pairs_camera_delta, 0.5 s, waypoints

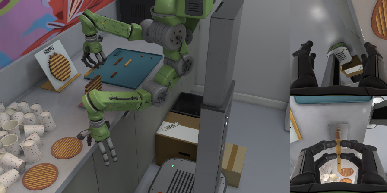R -256 -152 1575, 3 82 57, 92 20 -35, 6, tips 19 -11 130, 18 11 131, -18 11 131, -18 -12 131. L -181 227 1276, 3 83 56, -60 -44 67, 126, tips 18 74 147, 18 -74 147, -18 -74 147, -18 74 147. Base. Camera 940, -3 -83 -56

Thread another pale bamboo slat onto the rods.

R: position x=+0 y=+12 z=+7 rotation rx=-0.2 ry=-0.1 rz=+0.2 grip=-6 thumb thumb_x=+0 thumb_y=+10 thumb_z=-7 index index_x=+0 index_y=-18 index_z=-11 middle middle_x=+0 middle_y=-17 middle_z=-11 ring ring_x=+0 ring_y=+18 ring_z=-12 | L: position x=+1 y=-1 z=+0 rotation rx=-0.1 ry=+0.0 rz=+0.0 | base forward=+0 left=+0 turn_left=+0.0
